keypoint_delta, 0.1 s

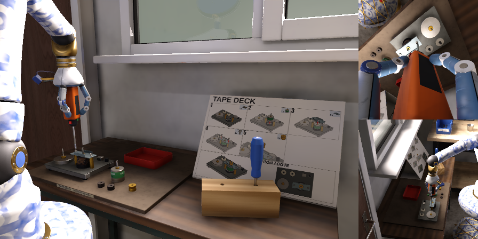R -361 157 886, 1 100 3, 8 -3 100, 40, tips 0 -25 144, 26 15 145, -25 14 145. Base. Camera 377, 0 20 98, 100 1 0

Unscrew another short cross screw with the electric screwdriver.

R500511501501500512499502483t500520492i469482484m530484484 B500500500
